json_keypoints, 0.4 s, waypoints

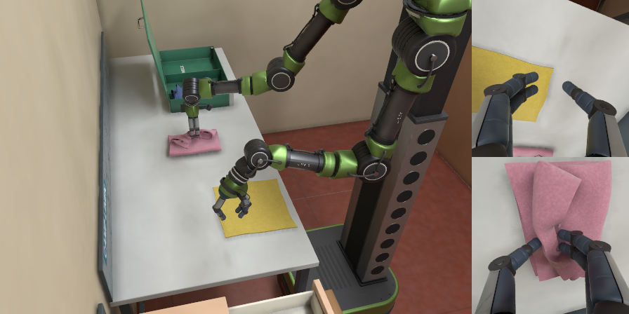R 581 -403 842, 1 15 -99, 4 99 15, 26, tips 0 -23 146, 12 20 147, -12 20 147. L 552 163 928, 5 1 -100, 98 17 5, 37, tips 0 28 146, 12 -27 147, -12 -27 147. Base. Camera 769 1068 1953, -19 -74 -65, -97 24 1
{"right": {"points": [580.2, -421.3, 960.2, 580.4, -425.3, 838.1, 582.3, -380.2, 845.2], "thumb": [0.0, -23.0, 146.0], "index": [11.5, 19.6, 146.7], "middle": [-11.5, 19.9, 146.7]}, "left": {"points": [545.7, 161.8, 1047.5, 580.0, 167.5, 929.1, 523.5, 157.9, 926.2], "thumb": [0.0, 27.8, 145.7], "index": [11.5, -26.7, 147.0], "middle": [-11.5, -26.7, 146.8]}, "base": [0.0, 0.0, 0.000]}

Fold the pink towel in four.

{"right": {"points": [581.1, -413.0, 962.3, 580.4, -433.4, 842.1, 582.1, -390.4, 842.5], "thumb": [0.0, -19.8, 144.9], "index": [11.5, 18.2, 146.8], "middle": [-11.5, 19.5, 146.6]}, "left": {"points": [545.7, 161.8, 1047.5, 580.0, 167.4, 929.1, 523.6, 157.8, 926.2], "thumb": [0.0, 27.9, 145.6], "index": [11.5, -26.9, 146.9], "middle": [-11.5, -26.5, 146.7]}, "base": [0.0, -0.1, 0.000]}
